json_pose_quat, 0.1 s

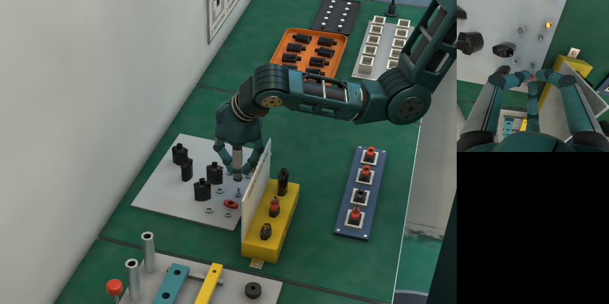R 241 402 76, 0 -1 -100, -87 -50 1, 13, tips 0 -14 152, 13 7 153, -13 7 153. Base. Camera -737 895 979, 71 -34 -62, -43 -90 0
{"arm": {"position": [0.241, 0.402, 0.076], "rotation": [0.003, 0.866, -0.500, 0.000], "gripper": 0.013, "thumb": [0.000, -0.014, 0.152], "index": [0.013, 0.007, 0.153], "middle": [-0.013, 0.007, 0.153]}, "base": [0.000, 0.000, 0.000]}

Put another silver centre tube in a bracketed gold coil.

{"arm": {"position": [0.241, 0.402, 0.062], "gripper": 0.012, "index": [0.013, 0.008, 0.153], "middle": [-0.012, 0.008, 0.153]}, "base": [0.000, 0.000, 0.001]}
